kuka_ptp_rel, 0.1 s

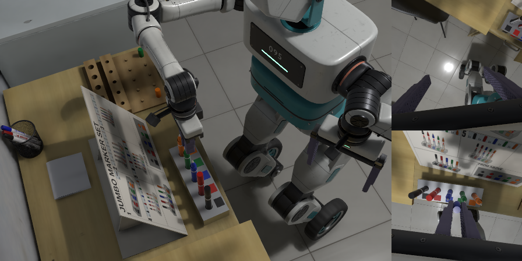R joints 101 14 -85 90 -80 97 -89, 438 -14 192, 0 0 -100, -24 -97 0, 17. L joints 160 78 -115 128 -50 115 -105, 249 330 306, 0 0 -100, 33 -94 0, 128. Torso joints 276. Base. Camera 820 625 1398, -30 -46 -84, -79 61 -6

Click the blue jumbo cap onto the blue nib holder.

R: PTP_REL {A1 -0.04, A2 -1.27, A3 -0.09, A4 -1.28, A5 -0.14, A6 -0.11, A7 -0.04}
R: GRIP(0.0)
